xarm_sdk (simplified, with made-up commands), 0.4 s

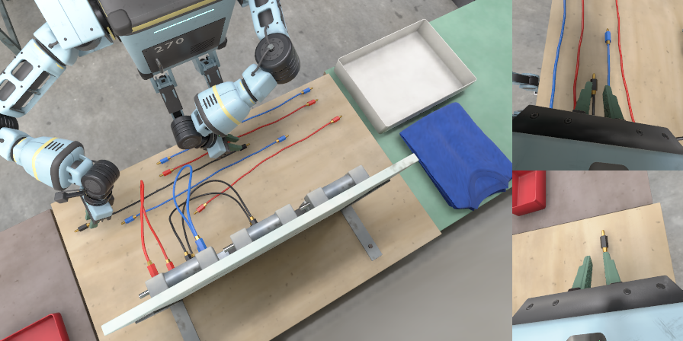R 438 -487 902, 16 -57 -81, -99 -12 -12, 21. L 419 6 910, 14 63 -76, 99 -16 6, 21. Base. Camera 783 -145 1853, -26 17 -95, 47 88 3
right.set_servo_cartesian([438.2, -487.4, 901.9, -171.8, -35.4, -87.9])
right.set_gripper_position(164)
left.set_servo_cartesian([419.4, 6.3, 910.5, 175.8, -39.9, 83.7])
left.set_gripper_position(164)
base.move(0.0, 0.0, 0.0)

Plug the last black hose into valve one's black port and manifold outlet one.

right.set_servo_cartesian([430.6, -503.6, 893.0, -179.6, -41.4, -89.7])
left.set_servo_cartesian([421.3, -0.8, 897.0, 179.7, -42.4, 88.7])
base.move(0.1, 0.0, 0.0)
